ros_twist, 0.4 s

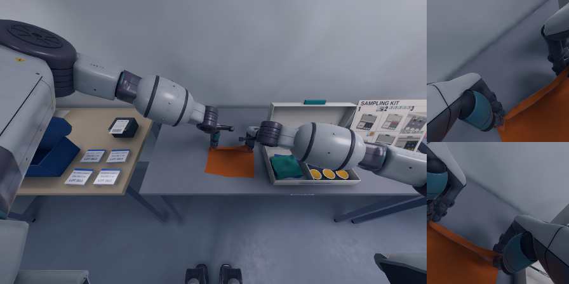R 613 -193 66, 1 0 -100, 100 -7 1, 0, tips 20 50 153, 32 62 155, 5 60 154. L 633 -6 59, -19 2 -98, -98 10 19, 0, tips 20 -49 154, 31 -63 155, 6 -62 155. Base. Head 0 50. Camera 135 0 671, 64 0 -77, 0 -100 0

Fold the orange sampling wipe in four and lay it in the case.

right_twist: {linear: {x: -0.062, y: 0.008, z: 0.010}, angular: {x: 0.00, y: -0.04, z: -0.02}}
right_gripper: {position: 0.000}
right_thumb: {thumb_x: 0.000, thumb_y: 0.000, thumb_z: 0.000}
right_index: {index_x: 0.000, index_y: 0.000, index_z: 0.000}
right_middle: {middle_x: 0.000, middle_y: 0.000, middle_z: 0.000}
left_twist: {linear: {x: -0.053, y: 0.008, z: 0.009}, angular: {x: 0.00, y: 0.14, z: -0.02}}
left_gripper: {position: 0.000}
left_thumb: {thumb_x: 0.000, thumb_y: 0.000, thumb_z: 0.000}
left_index: {index_x: 0.000, index_y: 0.000, index_z: 0.000}
left_middle: {middle_x: 0.000, middle_y: 0.000, middle_z: 0.000}
cmd_vel: {linear: {x: 0.000, y: 0.000}, angular: {z: 0.000}}
head: {pan: 0.00, tilt: 0.00}
